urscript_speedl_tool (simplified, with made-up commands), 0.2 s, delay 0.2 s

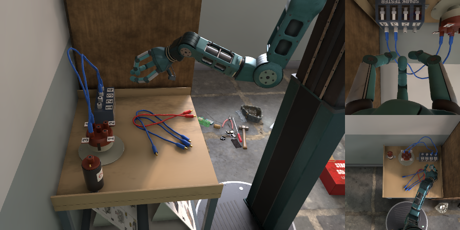R -119 506 892, -89 46 -8, -14 -43 -89, 24, tips 0 -23 153, 21 12 152, 12 -7 130. Base. Camera 705, 3 62 79, 100 -5 0

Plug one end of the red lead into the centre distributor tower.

speedl(in_tool([0.141, -0.057, -0.044, 0.46, 0.78, -0.08]), a=5)
rq_move(214)
set_thumb([0.000, 0.000, 0.000])
set_index([0.000, 0.000, 0.000])
set_middle([0.000, 0.000, 0.000])
set_base([0.000, 0.000, 0.00])
